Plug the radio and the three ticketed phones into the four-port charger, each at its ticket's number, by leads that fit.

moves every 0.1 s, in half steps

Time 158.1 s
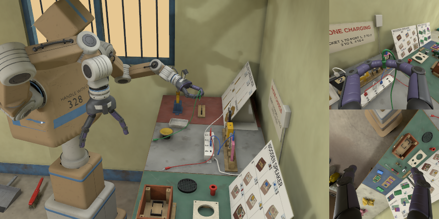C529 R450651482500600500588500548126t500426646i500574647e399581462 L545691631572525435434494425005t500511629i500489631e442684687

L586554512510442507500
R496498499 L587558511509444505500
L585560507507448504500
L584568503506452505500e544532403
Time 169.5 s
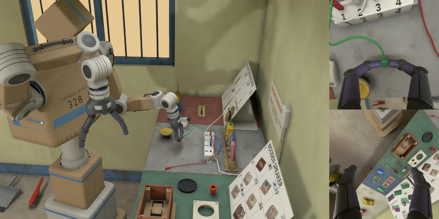C529 R450651482500600500588500548126t500426646i500574647e399581462 L520748626527596504476511403010t500515629i500488630e441704639

L540482485489500444500e487484637
L540480479487502445500e517456661
L533478476484502446500e537438647
L518472474483500447500
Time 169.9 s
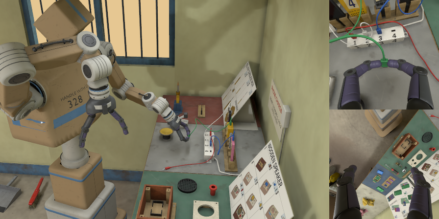C529 R450651482500600500588500548126t500426646i500574647e399581462 L530743620566575496481511402010t500514629i500487630e443696668

L507468471483498447500
L505472467483496447500
L524486465483496450500
L563510466485494460500e512526433
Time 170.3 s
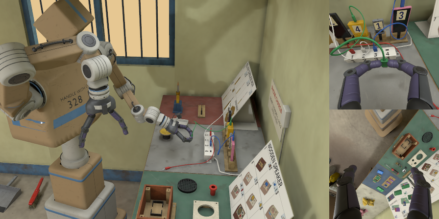C529 R450651482500600500588500548126t500426646i500574647e399581462 L535739612587547490486504401010t500514629i500487630e444695669

L588528468486494471500e534520423
L589532475491496483500e543510428
L572528486e539502441
L552520493499500499500e532496456
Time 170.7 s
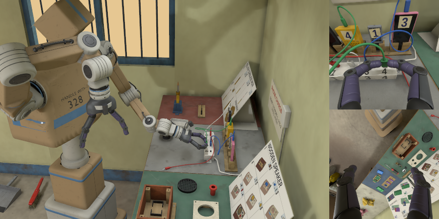C529 R450651482500600500588500548126t500426646i500574647e399581462 L552745608592538490489501401010t500514629i500487630e452698654

L534514495
L518506498
L510502501t500486492i500521487
L504498501t500490495i500517491
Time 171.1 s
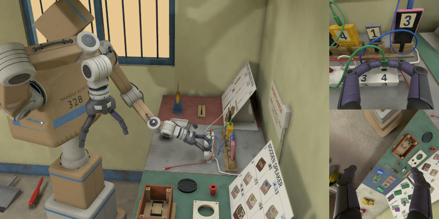C529 R450651482500600500588500548126t500426646i500574647e399581462 L557748607592537490489500401010t500514630i500487630e455698650

L501498501t500493496i500512494
Lt500493496
hold
hold
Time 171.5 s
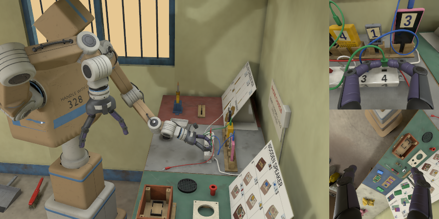C529 R450651482500600500588500548126t500426646i500574647e399581462 L557748607592537490489500401011t500515630i500487630e456697649

L496502502500500503500
L496506504503500506500
L496508504
L497508503
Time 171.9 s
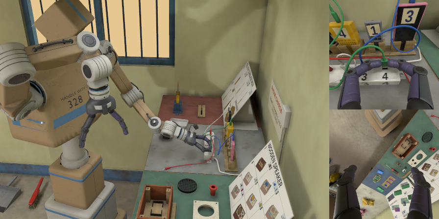C529 R450651482500600500588500548126t500426646i500574647e399581462 L557750608591540490489501401011t500515630i500487630e456697650

L497508500
L499506501
L499508501
L499510501
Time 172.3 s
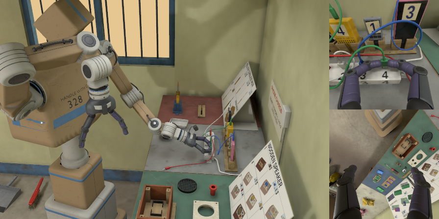C529 R450651482500600500588500548126t500426646i500574647e399581462 L557751608591540490489501401011t500515630i500487630e456698648

L499512501t500491495i500514492
L499514501t500489494i500516491
L499516501t500488493i500518489
L499516501t500487492i500520487
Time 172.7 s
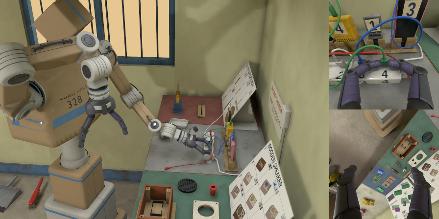C529 R450651482500600500588500548126t500426646i500574647e400581462 L557753608591539490489501401010t500514629i500487630e456698646

L499514501t500485492i500522486
Lt500485491i500523485
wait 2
L499502501t500486492i500521487
L497498500500500500500t500493496i500511493
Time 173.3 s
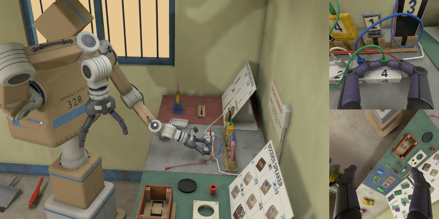C529 R450651482500600500588500548126t500426646i500574647e400581462 L557754608591540490489501401010t500514629i500487630e456698646

Lt500501500i500499499
L497496500t500504500i500495500
L490492502t500505501i500494501
L482484502t500505501i500495501
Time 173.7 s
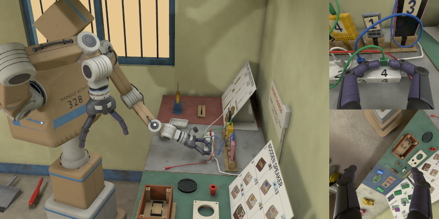C529 R450651482500600500588500548126t500426646i500574647e399581462 L557753608591540490489501401017t500517630i500483630e455698647

L469470504t500502501i500498501
L459456506497500500500e483498546
L451436507490496505500t500499500i500501500e479494559
L445424504481492512500
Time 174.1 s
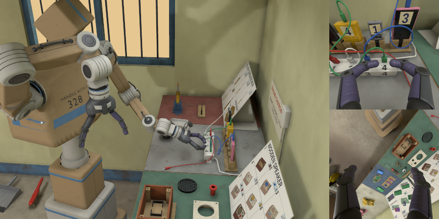C529 R450651482500600500588500548126t500426646i500574647e399581462 L549745609591541490490498401021t500519631i500481631e451698657

L440426492473488521500
L437438478470484530500
L433462467474484538500
L433486461478486545500e493512472
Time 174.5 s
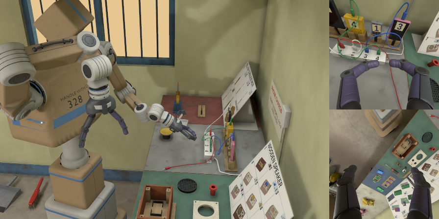C529 R450651482500600500588500548126t500426646i500574647e399581462 L535733605581557489503477403020t500519630i500482631e445698661

L438500461483486549500e496514456
L446504465487488550500
L452504467493490550500
L453506468496492553500
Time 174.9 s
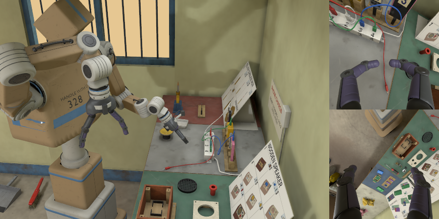C529 R450651482500600500588500548126t500426646i500574647e399581462 L523735597557581488521472406020t500519630i500482631e443702649

L456510471499494552500
L456514471500494554500
L459516471501496555500
L460518472503498554500
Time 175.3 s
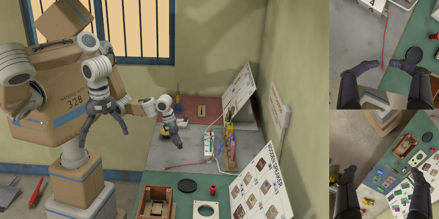C529 R450651482500600500588500548126t500426646i500574647e399581462 L513738591523597489534481408020t500519630i500482631e446702632

L460526472503500554500
L462534474503500551500
L466542478502500542500
L474546484503502530500
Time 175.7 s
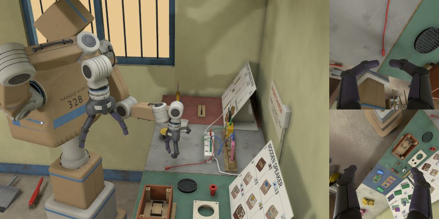C529 R450651482500600500588500548126t500426646i500574647e399581462 L504746585486599490538496408020t500519630i500482631e452697619

L483542492502502515500
L491532498
L497520500
L497508500
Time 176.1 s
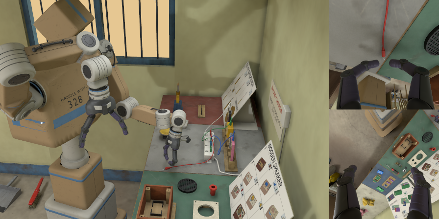C529 R450651482500600500588500548126t500426646i500574647e399581462 L502754583479597492538500407020t500519630i500482631e453696616

L499502501
L499500501
hold
hold
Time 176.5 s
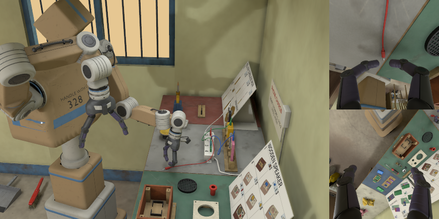C529 R450651482500600500588500548126t500426646i500574647e399581462 L502755583479597492538500407020t500519630i500482631e453696615

hold
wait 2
L500498506
hold
hold
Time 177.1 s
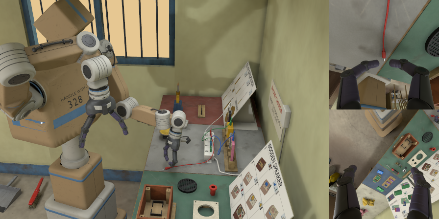C529 R450651482500600500588500548126t500426646i500574647e399581462 L502755583479597492538500407020t500519630i500482631e453696616

hold
L497512503
L496526504
L496532504
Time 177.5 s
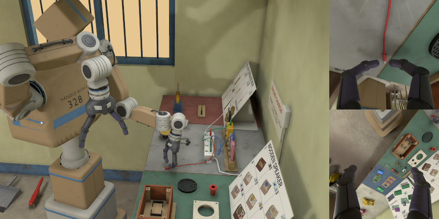C529 R450651482500600500588500548126t500426646i500574647e399581462 L502759584479597492538500407020t500519630i500482631e452696615

L499530504500500500500
L500524503
L499516501
L499508501
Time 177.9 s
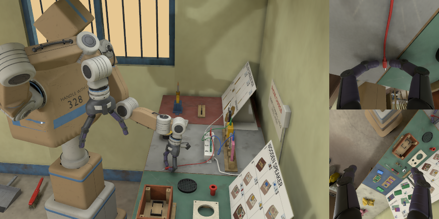C529 R450651482500600500588500548126t500426646i500574647e399581462 L502764584479597492538500407020t500519630i500482631e453696614

L497504503
L499502501
hold
L497500503
hold
Li500499501
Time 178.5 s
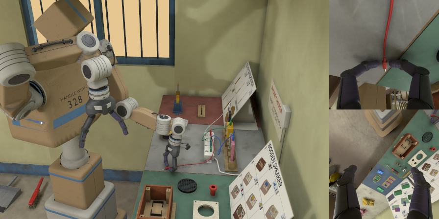C529 R450651482500600500588500548126t500426646i500574647e399581462 L502764584479597492538500407019t500518630i500483630e453696614

Lt500496501i500504501
hold
Lt500496500i500505500
Lt500497500i500505500
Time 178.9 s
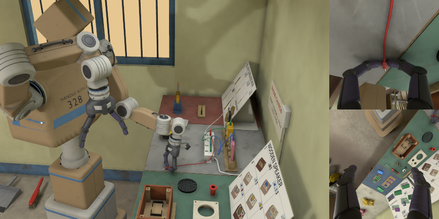C529 R450651482500600500588500548126t500426646i500574647e399581462 L502764584479597492538500407011t500514630i500487630e453696614

Lt500497500i500505500
hold
Lt500500499i500503498
Lt500494496i500511493
Lt500489492i500519487
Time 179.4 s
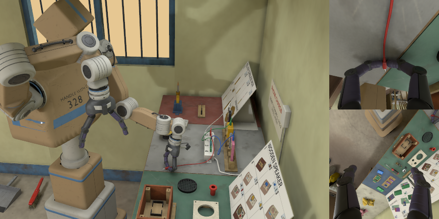C529 R450651482500600500588500548126t500426646i500574647e399581462 L502765584479597492538500407007t500513629i500489630e453696614

Lt500487492i500520486
L499496501t500490495i500516491
L499486501t500494497i500511495
L499474501t500495498i500509496
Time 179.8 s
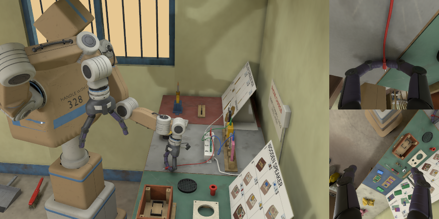C529 R450651482500600500588500548126t500426646i500574647e399581462 L502764584479597492538500407005t500512629i500490629e453696614

L500458503
L503442506498500496500i500509495
L509426508495498479500t500494497i500510494
L510418509490498464500t500492496i500513493
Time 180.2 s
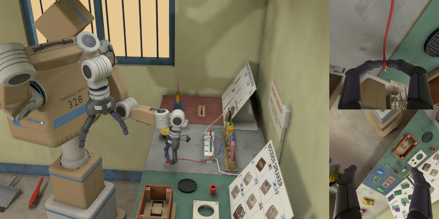C529 R450651482500600500588500548126t500426646i500574647e399581462 L503752585486599490538496408005t500512629i500490630e451698618

L515418511488498454500t500491495i500515491
L521426513488498451500t500489494i500517489
L526432516489500450500t500488492i500519487
L531438517489502450500t500487491i500521485
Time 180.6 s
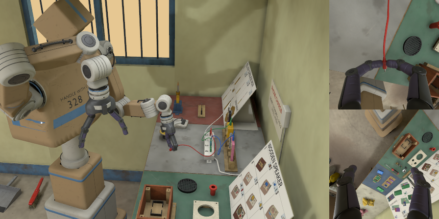C529 R450651482500600500588500548126t500426646i500574647e399581462 L509736587521596482534475409005t500512629i500490630e443703631

L538446518490502448500
L542448519492504447500t500486491i500522485
L548454522494504446500
L552460523497506446500e453508517
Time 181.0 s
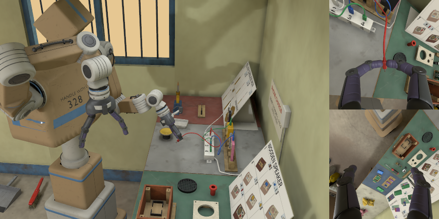C529 R450651482500600500588500548126t500426646i500574647e399581462 L519725590554580476519460410005t500512629i500490630e437704640

L559466524500508446500e448508501
L564468525503508446500e459504506
L568474529506508446500e484500523
L574478532510510447500e509496535
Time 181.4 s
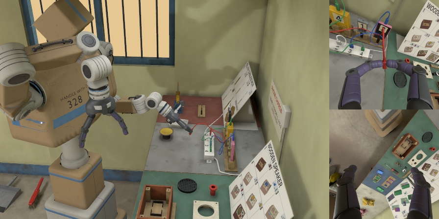C529 R450651482500600500588500548126t500426646i500574647e399581462 L533718596579555474498460408005t500512629i500490630e430705642

L585482534516510450500e532492537
L594486536522510452500e551488533
L598490537526510459500
L604492540529510464500
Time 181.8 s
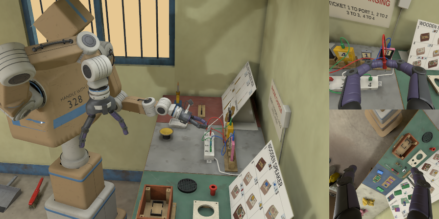C529 R450651482500600500588500548126t500426646i500574647e399581462 L553715603591531474480479404005t500512629i500490630e439703649

L604498537528508472500
L604506537526506477500
L591520531516504488500
L573530523
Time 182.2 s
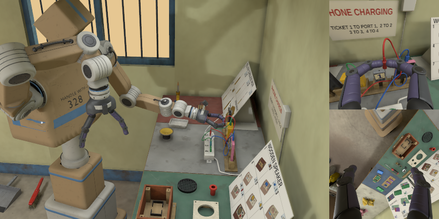C529 R450651482500600500588500548126t500426646i500574647e399581462 L575717610594521474473499404005t500512629i500490630e456697649

L549532514
L527530506
L511522502
L504512501t500489494i500518488
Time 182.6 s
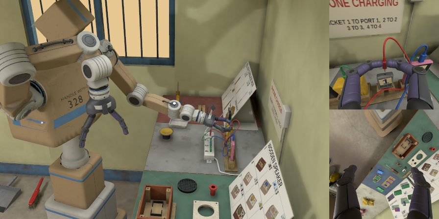C529 R450651482500600500588500548126t500426646i500574647e399581462 L583724612594520474473499404005t500512629i500490630e464694645

L501504501t500493496i500513492
L500500500t500494497i500511493
hold
hold
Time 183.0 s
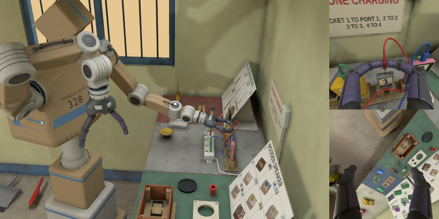C529 R450651482500600500588500548126t500426646i500574647e399581462 L583725612594521474473499404005t500512630i500490630e464693645

hold
hold
hold
L496496499
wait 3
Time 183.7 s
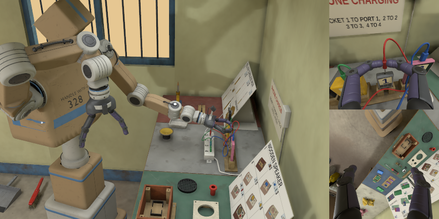C529 R450651482500600500588500548126t500426646i500574647e399581462 L583725612594521474473499404005t500512630i500490630e464693645

hold
L497498500
L497502500
L497504500
L496504502
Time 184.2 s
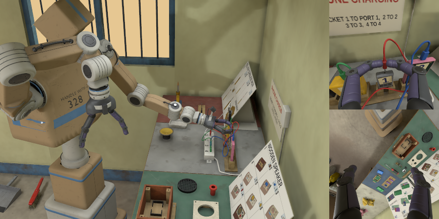C529 R450651482500600500588500548126t500426646i500574647e399581462 L583726612594521474473499404005t500512630i500490630e465693644

L497504503
L499506501
L499508499
L497510500
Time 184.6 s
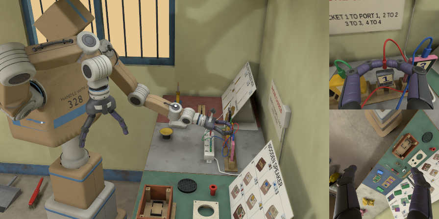C529 R450651482500600500588500548126t500426646i500574647e399581462 L583728612594521474473499404005t500512630i500490630e465693643

L497512500
L497516500t500492496i500513492
L497516500t500491495i500515490
L497518500t500489494i500518489
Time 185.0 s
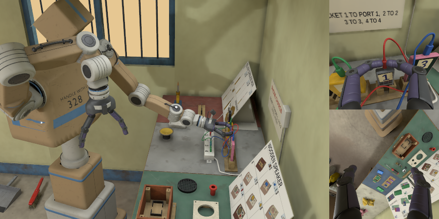C529 R450651482500600500588500548126t500426646i500574647e399581462 L583730612594520474473500404005t500512629i500490630e467692642

L496516499t500488493i500519487
L494514500t500486492i500521485
Lt500486491i500522484
hold
Lt500489494i500518489
L497502500t500496498i500507497
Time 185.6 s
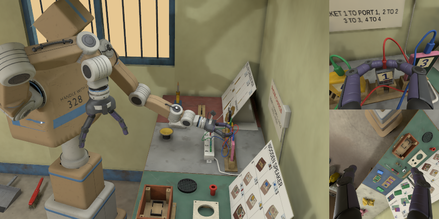C529 R450651482500600500588500548126t500426646i500574647e399581462 L583731612594520474473500404005t500512629i500490630e467692641

L497498500500500500500t500501500i500499500
L497496500t500503500i500497500
L496496502t500506501i500495500
L489492503t500508500i500492500
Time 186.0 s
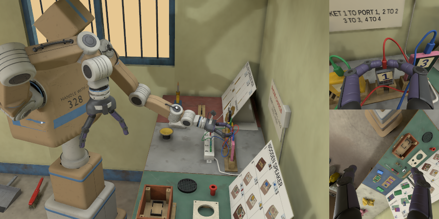C529 R450651482500600500588500548126t500426646i500574647e399581462 L583731612594521474473500404011t500515630i500487630e467692641

L481484507t500505500
L468474509t500502500i500496500
L455462511500502500500e456520546
L447444517503504503500t500499500
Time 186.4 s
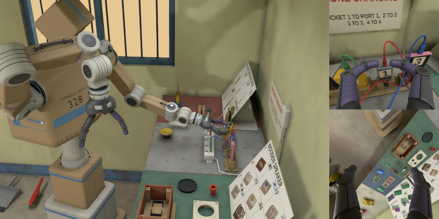C529 R450651482500600500588500548126t500426646i500574647e399581462 L577726613594521474473500404022t500520630i500481631e459696648

L440432519503508506500
L431438526503512508500
L418450534505516510500
L412472541506518511500
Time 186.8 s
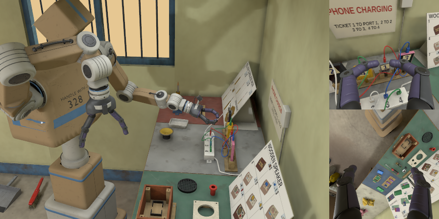C529 R450651482500600500588500548126t500426646i500574647e399581462 L563714619590528468466501406021t500519630i500481631e447696665

L405488546505518512500e446466596
L402500549505518512500
L406504547505516512500
L413506543505514510500
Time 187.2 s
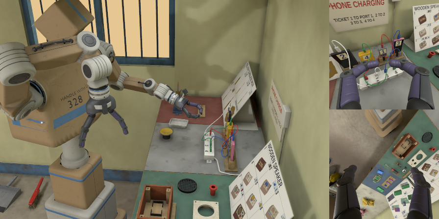C529 R450651482500600500588500548126t500426646i500574647e399581462 L542714628583537458455501411021t500519630i500481631e433688684

L420508538503514508500
L438506530503510506500
L453504522502506504500
L472502513
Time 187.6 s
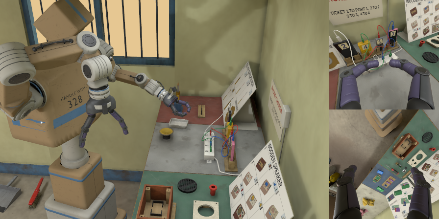C529 R450651482500600500588500548126t500426646i500574647e399581462 L528716635578542453449500414021t500519630i500481631e423681692

L485502508
L492498503
hold
hold
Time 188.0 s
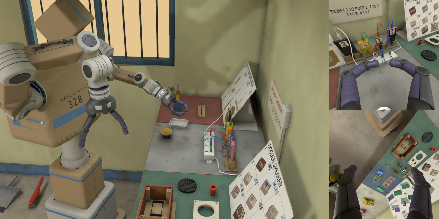C529 R450651482500600500588500548126t500426646i500574647e400581462 L526716636578542453448500414021t500519630i500481631e421680693

hold
hold
hold
hold
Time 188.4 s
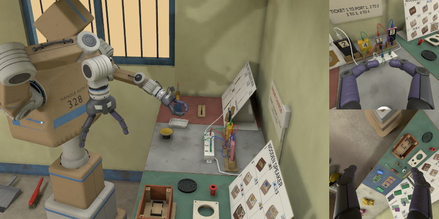C529 R450651482500600500588500548126t500426646i500574647e400581462 L526716636578542453448500414021t500519630i500481631e421680693

hold
hold
hold
hold
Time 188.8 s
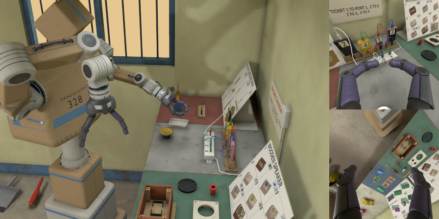C529 R450651482500600500588500548126t500426646i500574647e400581462 L526716636578542453448500414021t500519630i500481631e421680693

done
